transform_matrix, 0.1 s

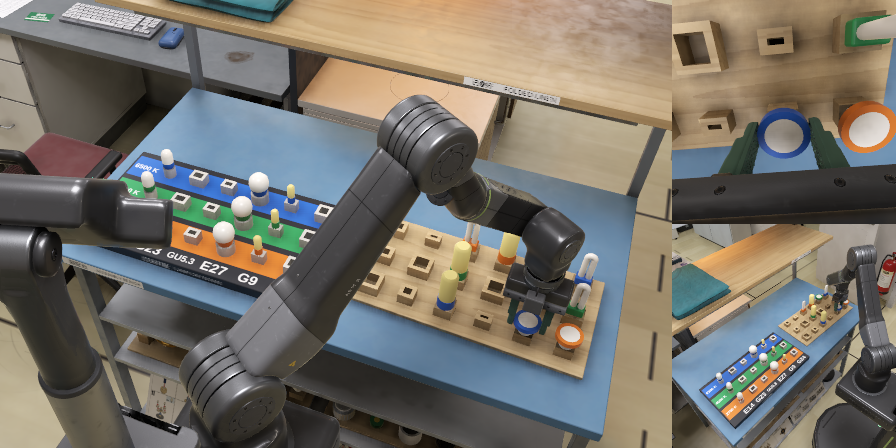R 487 -378 916, 0 0 -100, -5 -100 0, 49. Base. Camera -411 -335 1997, 66 25 -71, 36 -93 1
matrix: 0.999 -0.047 -0.002 0.487 -0.047 -0.999 0.004 -0.378 -0.002 -0.003 -1.000 0.916; gripper: 0.049
base: 0.000 0.000 0.000

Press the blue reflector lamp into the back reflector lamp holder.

matrix: 0.999 -0.047 -0.001 0.487 -0.047 -0.999 0.003 -0.377 -0.001 -0.003 -1.000 0.917; gripper: 0.010
